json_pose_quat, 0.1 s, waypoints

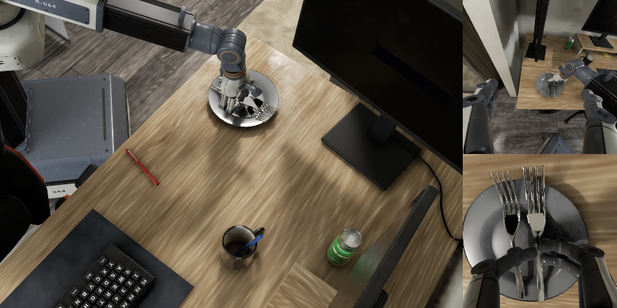R 639 -355 20, 14 -1 -99, -71 -70 -9, 3, tips 0 -12 129, 12 8 130, -12 8 130. L 600 -80 403, 46 -62 -64, -73 -67 12, 126, tips 0 75 145, 12 -74 147, -12 -74 147. Camera 430 -1138 1182, 12 47 -87, 99 -15 6
{"right": {"position": [0.639, -0.355, 0.020], "rotation": [0.024, -0.920, 0.386, -0.065], "gripper": 0.003, "thumb": [0.000, -0.012, 0.129], "index": [0.012, 0.008, 0.130], "middle": [-0.012, 0.008, 0.130]}, "left": {"position": [0.600, -0.080, 0.403], "rotation": [0.220, 0.837, -0.343, 0.366], "gripper": 0.126, "thumb": [0.000, 0.075, 0.145], "index": [0.012, -0.074, 0.147], "middle": [-0.012, -0.074, 0.147]}}

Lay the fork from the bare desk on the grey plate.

{"right": {"rotation": [0.020, -0.918, 0.390, -0.064], "gripper": 0.002}}
